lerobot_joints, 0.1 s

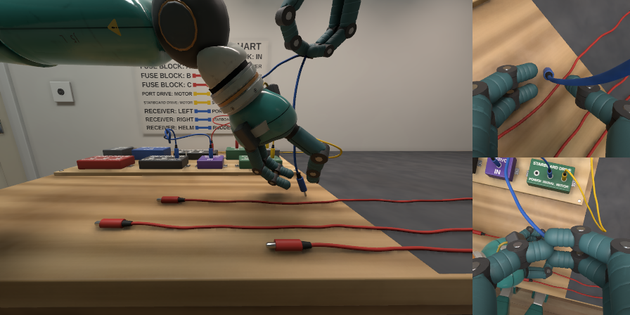R joints 146 74 -88 122 102 -76 154, 466 -107 226, 40 14 -91, 27 -96 -3, 0, tips 0 -7 129, 12 3 130, -12 3 131. L joints 106 47 -77 123 -120 53 -20, 433 -99 43, 26 -60 -75, -68 -67 30, 26, tips 0 22 145, 12 -21 146, -12 -21 146. Torso joints 398. Base. Head 0 13. Camera 191 0 127, 98 0 -22, 0 -100 0
{"right_j1.pos": 145.5, "right_j2.pos": 73.7, "right_j3.pos": -88.2, "right_j4.pos": 121.7, "right_j5.pos": 102.5, "right_j6.pos": -75.9, "right_j7.pos": 154.3, "right_grip.pos": 0, "right_thumb_x.pos": 0.0, "right_thumb_y.pos": -6.7, "right_thumb_z.pos": 129.2, "right_index_x.pos": 11.5, "right_index_y.pos": 2.6, "right_index_z.pos": 130.4, "right_middle_x.pos": -11.5, "right_middle_y.pos": 3.2, "right_middle_z.pos": 130.7, "left_j1.pos": 105.6, "left_j2.pos": 47.2, "left_j3.pos": -76.8, "left_j4.pos": 123.1, "left_j5.pos": -120.2, "left_j6.pos": 52.7, "left_j7.pos": -20.4, "left_grip.pos": 21, "left_thumb_x.pos": 0.0, "left_thumb_y.pos": 21.9, "left_thumb_z.pos": 145.4, "left_index_x.pos": 11.5, "left_index_y.pos": -21.2, "left_index_z.pos": 146.3, "left_middle_x.pos": -11.5, "left_middle_y.pos": -21.0, "left_middle_z.pos": 146.5, "t1.pos": 397.8, "forward.pos": 0.0, "left.pos": 0.0, "turn_left.pos": 0.0, "pan.pos": 0.0, "tilt.pos": 12.5}

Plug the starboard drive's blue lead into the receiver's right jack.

{"right_j1.pos": 145.6, "right_j2.pos": 73.7, "right_j3.pos": -88.1, "right_j4.pos": 121.7, "right_j5.pos": 102.5, "right_j6.pos": -75.9, "right_j7.pos": 154.3, "right_grip.pos": 0, "right_thumb_x.pos": 0.0, "right_thumb_y.pos": -2.2, "right_thumb_z.pos": 127.0, "right_index_x.pos": 11.5, "right_index_y.pos": -0.6, "right_index_z.pos": 128.3, "right_middle_x.pos": -11.5, "right_middle_y.pos": 0.0, "right_middle_z.pos": 128.7, "left_j1.pos": 104.9, "left_j2.pos": 46.3, "left_j3.pos": -77.2, "left_j4.pos": 122.3, "left_j5.pos": -121.2, "left_j6.pos": 52.5, "left_j7.pos": -20.4, "left_grip.pos": 21, "left_thumb_x.pos": 0.0, "left_thumb_y.pos": 21.8, "left_thumb_z.pos": 145.3, "left_index_x.pos": 11.5, "left_index_y.pos": -21.3, "left_index_z.pos": 146.3, "left_middle_x.pos": -11.5, "left_middle_y.pos": -21.1, "left_middle_z.pos": 146.4, "t1.pos": 397.6, "forward.pos": 0.0, "left.pos": 0.0, "turn_left.pos": 0.0, "pan.pos": 0.0, "tilt.pos": 12.5}
